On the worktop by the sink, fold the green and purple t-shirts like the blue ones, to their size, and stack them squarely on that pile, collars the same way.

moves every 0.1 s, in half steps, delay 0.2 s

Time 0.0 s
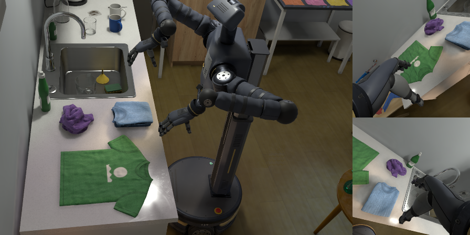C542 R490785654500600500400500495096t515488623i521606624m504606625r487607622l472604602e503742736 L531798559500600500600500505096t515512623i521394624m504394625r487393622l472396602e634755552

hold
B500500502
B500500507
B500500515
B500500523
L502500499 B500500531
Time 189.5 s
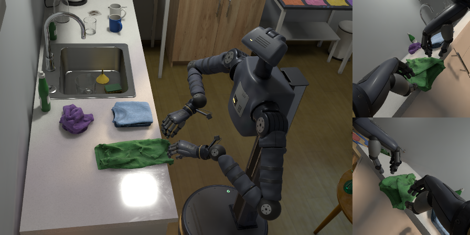C542 R530848603461585465436448444023t515528624i521566625m504565625r488566622l472567610e561826714 L536848572451585519580552470020t515471624i521436625m504435625r487435621l472434609e628832493

R518512509481506525500t500497500i500503500m500503500r500503500l500504500 L521512501510494529500t500502500i500498500m500498500r500498500l500498500
R516514510483506524500t500490500i500510500m500510500r500510500l500508500 L521514501510494529500t500509500i500491500m500491500r500491500l500491500
R516518510483506524500t500497500i500503500m500502500r500502500l500502500 L518518500510494529500t500503500i500498500m500498500r500498500l500498500
R516520510481506525500t500490500i500510500m500510500r500510500l500510500 L516522501510494529500t500510500i500490500m500490500r500490500l500490500
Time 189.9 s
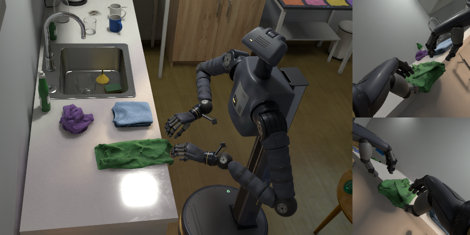C542 R534850605446572456444430455040t515520624i521574625m504574625r488575622l472577609e575831718 L540849572434571523568570477035t515478624i521428626m504428626r487427621l472425610e648836502

R515522508481506525500t500497500i500502500m500502500r500502500l500504500 L516526501507494528500t500502500i500498500m500498500r500498500l500496500
R512524510483506524500t500490500i500509500m500510500r500510500l501506500 L516530501507494528500t500509500i500491500m500491500r500491500l501491499e563512716
R511528508483506524500t500497500i500502500m500503500r500503500l500502500 L514530502507494528500t500503500i500498500m501498500r500498500l501498500e526502694
R507526505485504523500t500490500i500510500m500510500r500510500l500507499 L508528503508496525500t500510500i500490500m501490500r500490500l500492499e499500630
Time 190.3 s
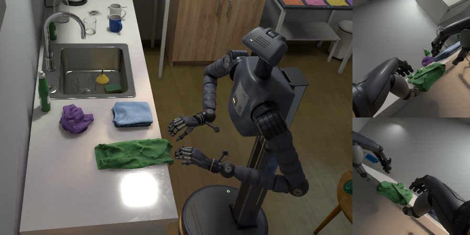C542 R537853607433555450455416468055t515512624i521582625m504582625r488582622l472585609e585834719 L544853572420555524552584485050t515485625i521421626m503420626r487420622l472417610e670843534

R504522503487504520500t500497500i500503500m500503500r500503500l500502500 L503522501506496522500t500503500i500497500m500497500r500497500l500499500e486504567
R503518501491502513500t500490500i500510500m501510500r500510500l500509497 L502516499504496518500t500510500i500490500m500490500r500490500l500495498e486504531
R503512501494502510500t500491500i500509500m501509500r500508500l500508496 L502512499503498512500t500512500i500489500m500489500r500489500l500491496
R501506502m500507500 Ll500492497
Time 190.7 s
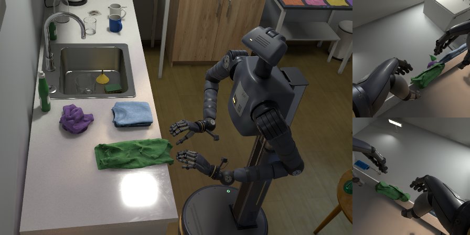C542 R538858608424538448468408479071t515504625i521590626m504590625r487591622l472591609e588838715 L545858572411539523537592490065t515493625i521413626m504413626r487412622l472411609e672843564

L498500501501500502500m500495499
hold
L500500500l500499500
hold
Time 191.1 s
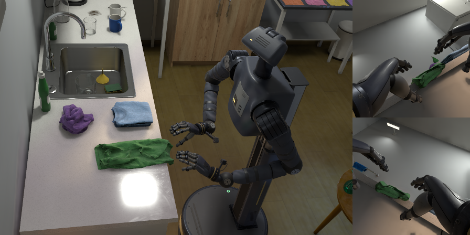C542 R538859608422535447471406481089t515495625i521599626m504598625r487598622l473595607e588839714 L545859572409535522534594492088t514505625i521402626m504402625r487402622l472403606e671844566

Ll500499500
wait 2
R496500497 L497500499
R494500496 L493502499e496506487
R488500495 L487502502e491510482
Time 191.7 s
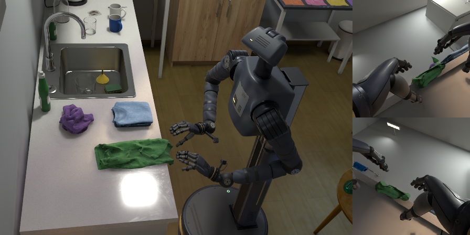C542 R538859608422535447471406481089t515495625i521599626m504598625r487598622l473595607e588839714 L545859572409535523534594492088t514505625i521402626m504402625r487401622l472402606e671844566

R485500492 L483502502e488510484
R480500490 L477502502e482512486
R478500491499500503500 L475504503e480512487
R479500488 L475502503500498500500e480512487
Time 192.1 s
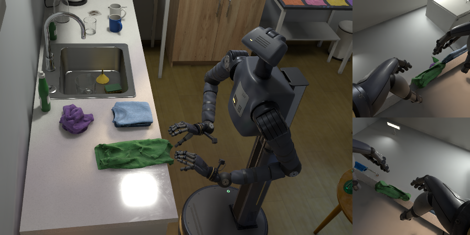C542 R536859607423535447471406481089t515495625i521599626m504598625r487598622l473595607e587839713 L543860572409535523534594492088t514505625i521402626m504402625r487401622l472402606e669845563

R478500486 L476502505i500499500e481512489
R476500487t501505501i500498500m500499500 L473500504t501495501i500501500m500502500
R475500485t500503500i500497500m500497500r500498500l499501500 L471500505t501498500i500502500m500503501r500503500l500501500
R476500483t500504501i500499501m500499500r500497500 L472498507t500497500i500501500m500502500
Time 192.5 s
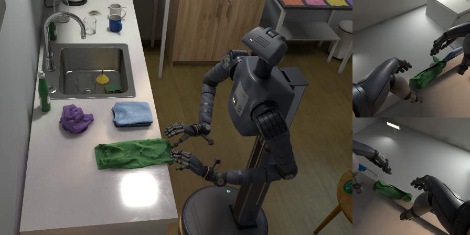C542 R531859604422534447472406481089t515495625i521599626m504598625r487598622l473595607e585841710 L537860573409535522534594492088t514505625i521401626m504402625r487401622l472402606e665848561

R479498484t500510501i500495501m500497500r500494500l500498501 L475498508t500491501i500504501m500503500r500505500l500503501
R487496491t500504499i500493499m500493500r500495500l500492503 L484494503t500496500i500506500m500507500r500506500l499505502
R494494496t500506499i500492499m500488500r500489500l500489502 L492492502t500492499i500509499m500512500r500512500l499509501
R499492498t500505499i500493499m500488500r500489500l500489501 L498490501t500494499i500507499m500512500r500512500l499512500
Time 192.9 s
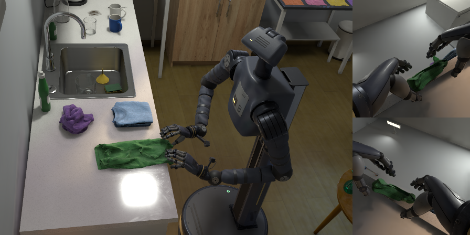C542 R527860601422534447472406481083t515499625i521597626m504596625r487596622l472596607e582842707 L532860574409535522534594492083t515502625i521403626m504404625r487404622l473406607e659850561

R500494500t500509500i500489500m500488500r500489500l500489500 L500490500t500492499i500509499m500512500r500512500l500510500
R500496500t500510500i500488500m500488500r500488500l500488500 Lt500490500i500512500m500512500r500512500l500511500
Rt500509500i500488500m500488500r500488500l500488500 Lt500489500i500512500m500512500r500512500l500512500
Rt500509500i500488500m500488500r500487500l500490500 Lt500490500i500512500m500512500r500512500
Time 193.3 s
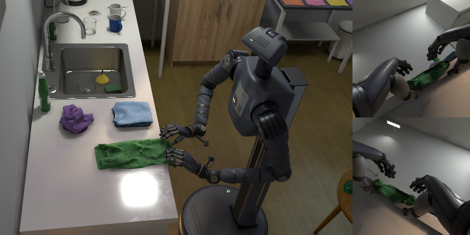C542 R525858601422534447472406481059t515509625i521584626m504582626r487582622l472581609e582842707 L530858575409535522534594492059t515491624i521414625m504419625r487419622l472421609e659851560

Rt500510500i500489500m500494500r500494500l500495500 Lt500490500i500512500m500505500r500506500
Rt500511500i500494500m500495500r500495500 Lt500490500i500505500m500505500r500504500
Rt500502499r500493500l500495500 Lt500496500i500505500
Rt501508498i500494499m500494499r500491500l500493500 Lt500495500i500505500m500505500r500504500l500503500
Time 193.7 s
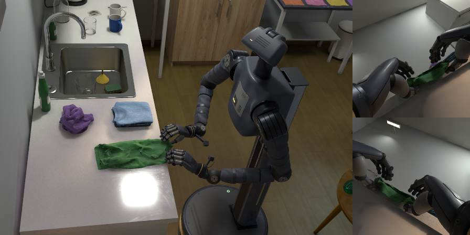C542 R525858601422534447472406481032t515521625i521568626m504567626r487568622l472568609e582842707 L530858575409535522534594492032t515478625i521430625m504433625r487433622l472432609e659851560

Rt500502500i500498500m500499500r500496499l500496500 Lt500499500i500501500m500501500r500505500l500504500
Rt501510498i500496499m500498499r500498499l500498500 Lt501489498i500504499m500503499r500506500l500505500
Rt499501501i500499500m500499500r500503500l500503500 Lt501481494i499509497m500505498r500505500l500505500
Rt500503499i500497499r500497500l500498500 Lt502477492i499512496m500507497
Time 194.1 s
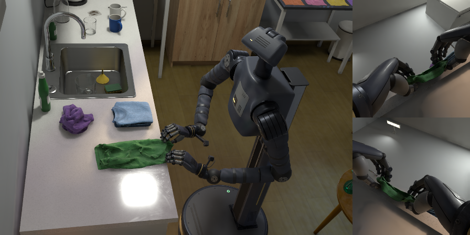C542 R525858601422534447472406481019t516529624i521563625m504563625r487560622l472562609e582842707 L530858575409535522534594492020t515472625i521436625m504437626r487437622l472435609e659851560

Rt501510497i500493498m500496499l500497500 Lt501485494r500502500
Rt502520493i499489497m500493498r500495500l501495500 Li500506498m500504499r500502500l500501500
Lt501490496
Ri499492498r500498500l500498500 Li500507498l500502500
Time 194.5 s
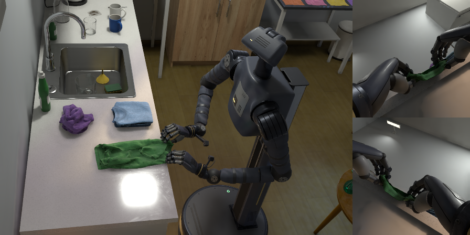C542 R525858600422534447472406481014t515533624i521561625m504562625r487560622l472562609e582842707 L530858575409535522534594492001t516457621i520442623m504441623r487442622l472440609e659851560

Rt501512495i500491497m501496499r500498500l500498500 Lt501489496i500508498m500504499r500502500
Rt501513495m501495499r500498500l500498500
Rt502514495i500490497r500498500l500498500 Lt501488495i499509497m500504499l501501500
Rm500495498r500498500l500498500 Li499510497m500504499r500501500l501502500
Rt501515494m500494497r500498500l500498500 Lt501487495
Rt501516494i499489496m500493498r500498500l500498500 Lm500504499r500501500
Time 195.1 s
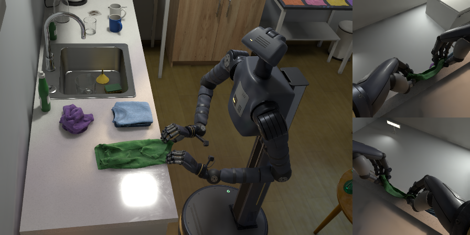C542 R525858600422534447472406481002t516540622i521556625m505558625r487554622l472556609e582842707 L530858575409535522534594492000t516457621i521442624m504443624r487445622l472442609e659851560

Li500510497m501505499r500502500l500501500
Lt501486494m501505498
Rt501517493i499488496m500493497r500498500l500499500 Li500511496l500501500
R500498500 L500498500t501485494m500505498l500501500
R497492499501498497500l500499500 L497490499r500501500
R496484500502498495500t502518493i500487495m500493497 L495482498501500497500
R491474500503500492500l500499500 L492474497501500493500i499511496m500506498l500501500
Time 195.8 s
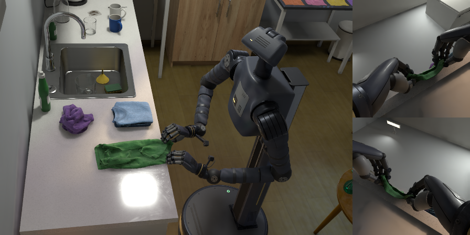C542 R525858600422534447472406481002t516540623i520556625m504557625r487551622l472553609e582842707 L530858575409535522534594492000t516458622i521442625m504444625r487447622l473445609e659851560

R486466498502500490500r500499500 L487466495502500490500
R479458497503500488500m501492497e484490508 L481458494503500488500t501484493i499512496
R473454495503500483500e480488505 L476452492504500485500r500501500
R470454493504500480500t501519492 L471452490503500483500
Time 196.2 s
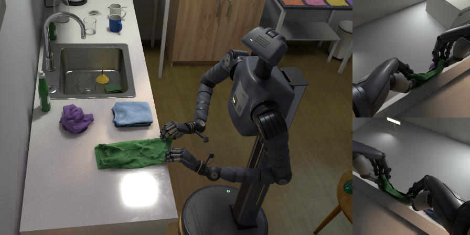C542 R524853600425539447467408479001t516540623i522556625m503557625r487550622l472552609e581841709 L528853574410539522538592493000t517458622i522442625m504445625r487448622l473446609e658851555

R467456492504500480500i498487495l500499500 L468454489504500480500l500501500
R464456491504500480500 L465456488506500479500
R464456491504500480500 L465456488504500480500
R464458491503500479500r500499500 L463458489503500479500
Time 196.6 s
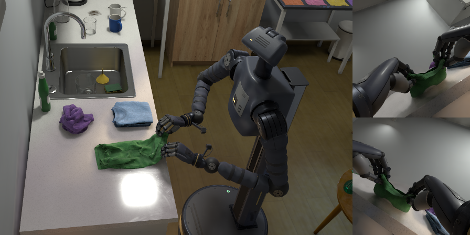C542 R518845599430549448456413477001t516540623i522556625m504556626r487550622l472552609e576839709 L523844573415547523548588494000t517458622i522443625m504445625r487449622l473446609e650852536

R463460492503500479500 L463460487503500479500
R460462491503500479500 L461460488503500479500
R459462489505500478500 L461462488505500478500
R457464490505500478500e434462483 L458464487505500478500e412464452
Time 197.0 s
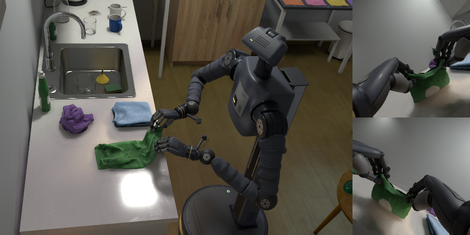C542 R510835597439561450442422475001t516540623i521555625m504556626r487549622l472551609e566835707 L515835570425561525562578497000t517458622i522443625m504446625r487449622l473447609e632849516

R457468490505500478500e437458484 L457468485503500479500e415462459
R455472491505500478500 L455470486503500479500e418460469
R453474490504500476500 L454472487504500476500e421460479
R450474489504500476500 L451472486506500475500
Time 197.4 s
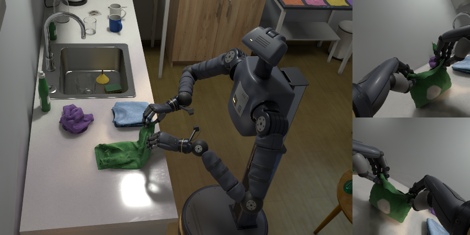C542 R501828595450572452431433473001t516539623i521555625m504556626r487549622l472551609e553828704 L506828567435571527574567500000t517458622i522443625m504446625r487449622l473447609e613841506

R450478489506500475500 L449476487504500476500
R448484490506500475500 L446482486505500478500
R447488488504500476500 L446488486505500478500
R447496488505500478500 L447496488505500478500
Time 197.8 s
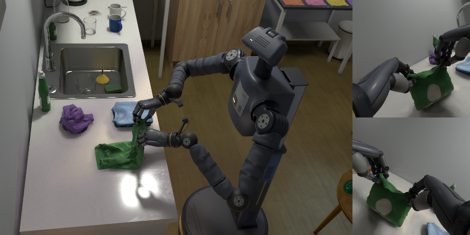C542 R491823592464581454420448470001t516539623i521555625m504555626r487549622l472551609e542819699 L496823564449581529585553501000t517458622i522443625m504446625r487449622l473447609e596833503

R446504489505500478500 L447502488505500478500
R446510489505500478500 L447510488505500478500
R447514488503500479500 L446514489503500479500
R450518489504500480500e476476469 L447518488503500479500
